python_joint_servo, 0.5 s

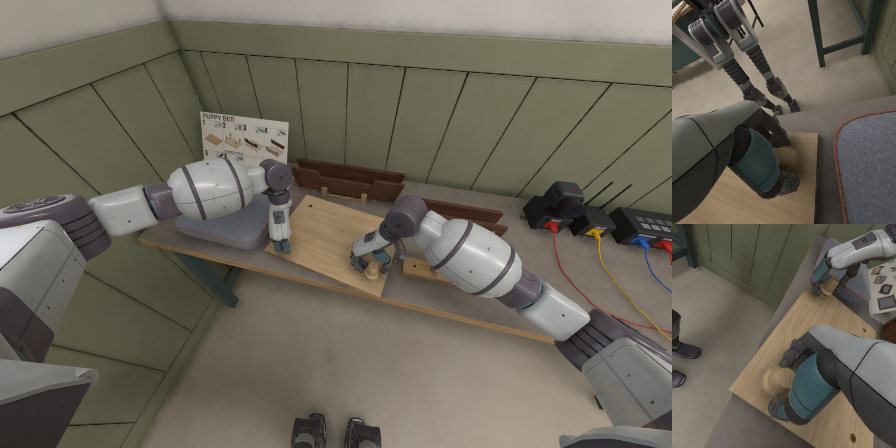R joints 46 39 -54 115 58 -82 -17, 501 -82 873, -7 -28 -96, 23 93 -29, 51, tips 24 22 153, 32 98 155, 9 88 153. L joints 73 47 -82 95 88 -89 -117, 595 241 870, 28 9 -96, 92 26 29, 45, tips 24 -24 153, 33 -90 154, 8 -90 155. Torso joints 551. Base. Head 5 50. Camera 128 7 1526, 64 6 -77, 9 -100 0
right.servo_j([0.799, 0.685, -0.946, 2.009, 1.004, -1.425, -0.299])
right.gripper.move(0.051)
right.move_thumb(0.024, 0.022, 0.153)
right.move_index(0.032, 0.098, 0.155)
right.move_middle(0.009, 0.088, 0.153)
left.servo_j([1.283, 0.813, -1.425, 1.658, 1.540, -1.556, -2.037])
left.gripper.move(0.045)
left.move_thumb(0.024, -0.024, 0.153)
left.move_index(0.033, -0.090, 0.154)
left.move_middle(0.008, -0.090, 0.155)
torso.move(0.551)
base.move(0.000, 0.000, 0.000)
head.move(0.086, 0.872)

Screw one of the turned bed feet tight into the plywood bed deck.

right.servo_j([0.911, 0.667, -1.043, 1.898, 1.306, -1.499, -1.052])
right.gripper.move(0.065)
right.move_thumb(0.022, 0.016, 0.153)
right.move_index(0.033, 0.101, 0.154)
right.move_middle(0.009, 0.100, 0.154)
left.servo_j([1.216, 0.868, -1.339, 1.651, 1.598, -1.340, -1.417])
left.gripper.move(0.065)
left.move_thumb(0.021, -0.015, 0.153)
left.move_index(0.033, -0.101, 0.154)
left.move_middle(0.009, -0.101, 0.155)
head.move(0.087, 0.872)
